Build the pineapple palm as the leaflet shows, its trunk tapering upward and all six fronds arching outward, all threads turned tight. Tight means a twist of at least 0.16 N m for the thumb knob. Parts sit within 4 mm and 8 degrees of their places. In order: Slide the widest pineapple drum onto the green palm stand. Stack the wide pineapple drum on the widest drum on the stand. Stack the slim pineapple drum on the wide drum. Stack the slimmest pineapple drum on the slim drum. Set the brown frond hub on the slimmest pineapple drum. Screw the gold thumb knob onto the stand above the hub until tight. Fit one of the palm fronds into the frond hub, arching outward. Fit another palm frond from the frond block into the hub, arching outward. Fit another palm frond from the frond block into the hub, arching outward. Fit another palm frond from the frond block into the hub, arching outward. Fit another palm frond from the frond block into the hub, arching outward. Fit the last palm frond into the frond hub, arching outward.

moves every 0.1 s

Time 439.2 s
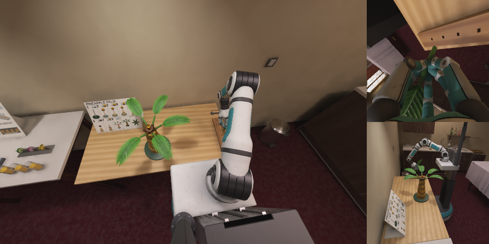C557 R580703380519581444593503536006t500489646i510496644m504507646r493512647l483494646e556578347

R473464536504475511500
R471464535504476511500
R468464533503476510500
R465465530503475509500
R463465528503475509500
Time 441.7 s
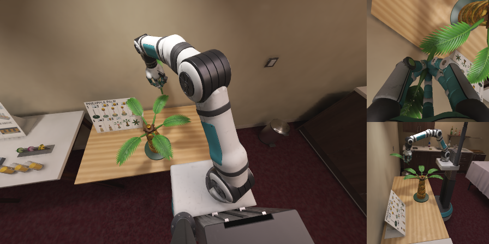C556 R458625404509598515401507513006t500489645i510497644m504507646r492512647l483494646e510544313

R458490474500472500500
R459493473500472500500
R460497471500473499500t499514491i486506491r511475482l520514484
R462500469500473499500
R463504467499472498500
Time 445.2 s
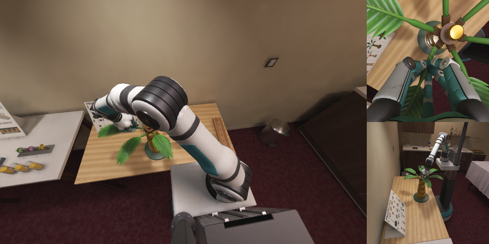C556 R420663349520596518494520402006t500489645i510497645m504507646r492512647l483495646e486550297

R503503497t498513492
R502503496t498513492m489480484
R502502497t498513492
R502501497t498513492
R502502497t498513492r511473480
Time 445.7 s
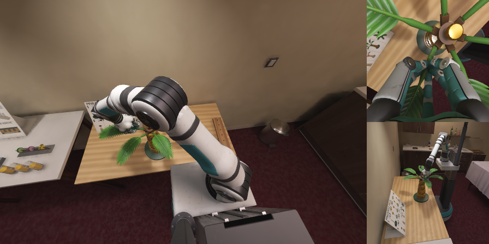C556 R421664348520596518494520402006t500489645i510496644m504507646r492512647l483495646e486550297

R502502498499502502500t498513492
R504501501496504505500t498513492i491506495
R507499504493506508500t498513492m489481484
R508499506491507510500t498513492
R509500506491507510500t498513492
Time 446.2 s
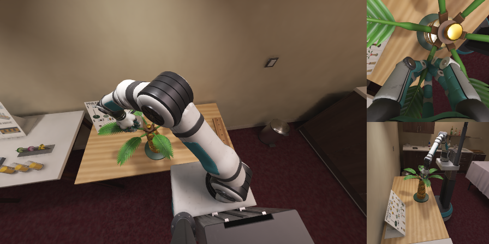C556 R421663349511599509485511402006t500489645i510496644m504507645r492512647l482495646e490548299

R510501506491507509500t498513492
R509502504493505506500t498513492l522515482
Rt498513492
Rt498513492
R506505499499501500500t498513492l523514482
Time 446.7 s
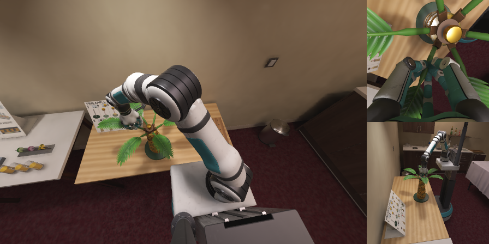C556 R423662351502600501478501402006t500489645i510497644m504507645r492512647l482495646e494546301

Rt498513492
Rt498513492i492506495
R504504499500499498500t497513492
R500501497501499497500t497513492
R497499496502498496500t497513492
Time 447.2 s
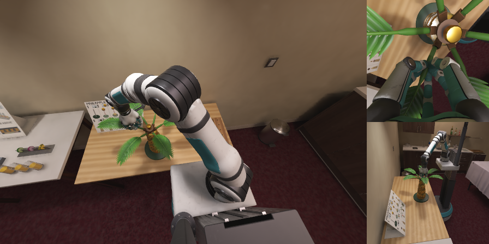C556 R422662351504600501479502402006t500489645i511497645m504507645r492512647l482495646e493547301

R496498495504496495500t497513492
R494498493506495493500t497513492
R493499492508494492500t497513492
R494500492508494492500t497513492r511473479
R495499493507494493500t497513492
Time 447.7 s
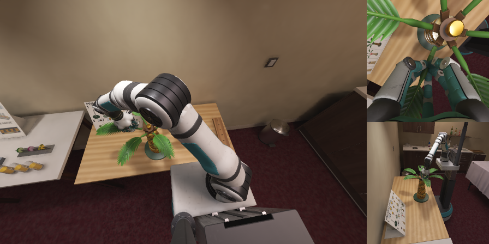C556 R419662348516598514489516402006t500489645i511497645m504507645r492512647l483495646e487549297

R498500495504496494500t497513492
R500500497502498497500t497513492i492505495
Rt497513492
Rt497513492
Rt497513493
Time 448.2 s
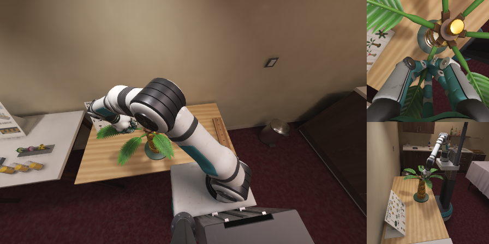C556 R418662347521596518494520402006t500489645i511497645m504507645r492512647l483495646e485551296

R503498500t497513493m489481485
R506499502500499501500t497513492i492505496
R508500503t497513492
R507501501t497513492
R505502499t497513492
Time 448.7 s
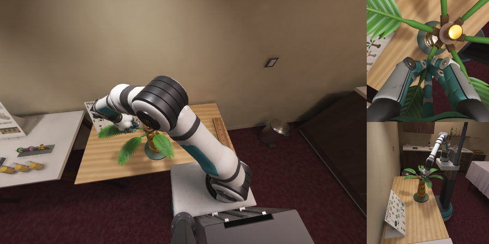C556 R420663348520596519495520402006t500489646i511497645m504507646r492512647l483495646e486550296

R503503498t497513492
R502502497t497513492
R502502496t497513492
R502502497t497513492
R502502497t497513492
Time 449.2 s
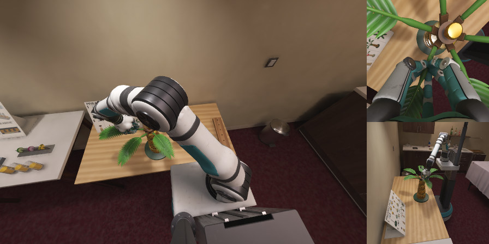C556 R421664347520596519495520402006t500489646i511497645m504507646r492512647l483495646e486550296

R503501498498501502500t497513492
R504500501495503505500t497513492
R506500504493506507500t497513492
R508499506491507509500t497513492m490482485
R509499507490508510500t497513492
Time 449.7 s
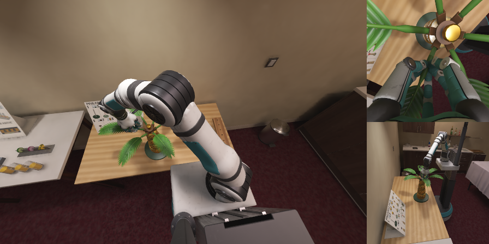C556 R423664349511599507485508402006t500489646i511497645m504507646r492512647l483495646e490548299

R507498506492507510500t497513492
R505498504494505507500t497513492
Rt497513492
Rt497513492m489482485
Rt497513492
Rt497513492
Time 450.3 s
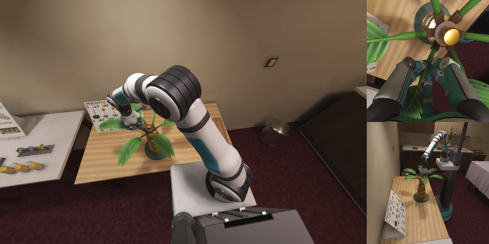C556 R424663350503600499479500402006t500489646i511497645m504507646r492512647l483495646e493547301

R502501500t497513492
R505504501500502501500t497513492
R508506501500503501500t497513492
R509506502500503500500t497513492
R507505502500502500500t497513492
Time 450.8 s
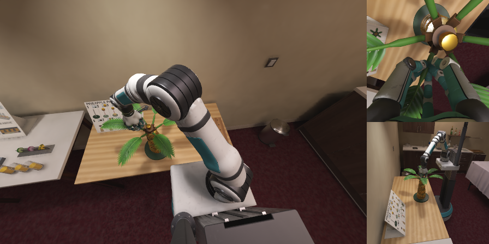C556 R426666351503600499475500403006t500489646i511497645m504507646r492512647l483495646e494547302

Rt497513492
Rt497513492r512473479l523514481
Rt497513492
Rt497513492
R503501499t498507496i496503498m494489493r508484490l514508491
R503502499t500501500i499500500m499499500r501498500l501501500
Rt500499500i501500500m500501500r499500500l499500500
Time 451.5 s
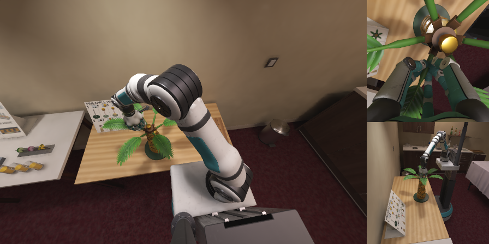C556 R426666352503600499475500403008t500488646i511497645m505508647r492513648l481494647e494547302

hold
Rt500499499i501500499m501500499r500500498l500500499
R502501499t500499500i501500500r500500499l500500499
Rt500495500i504499500m503503499r498503499l496499499
Rt500489500i508497501m509510500r495506499l492497500
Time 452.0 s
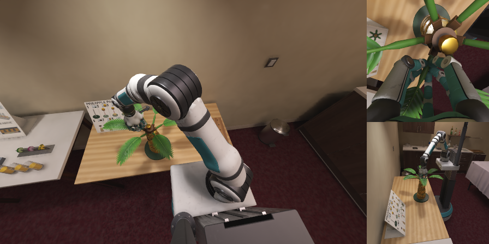C556 R427667352503600499475500403014t500485646i514496645m506510645r490515647l479493646e494547302

Rt500485500i512496501m512515500r493508499l489496500
Rt500490501m509511501r495506500l492497501
Rt500496501m504505501l497499501
Ri507497502m501501501r499501501
Ri507497502
R502494499i508497503
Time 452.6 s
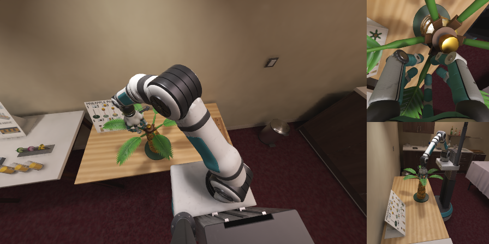C556 R427667352503600499475500403038t500473647i521494645m516522646r484522647l470490647e494547302

R502485499i509496503l501501500
R502476500i508497503
R501471500i502499501
R500469500i498501499l501500500
R499469499i497501499l502500500
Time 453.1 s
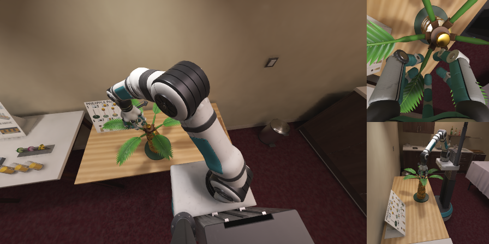C556 R426655352503600499475500403038t500473647i529490648m516522646r484522647l471491647e498543300

R500469499i497501499l503501500
R501469499
R501469499
R500469499
R500471500
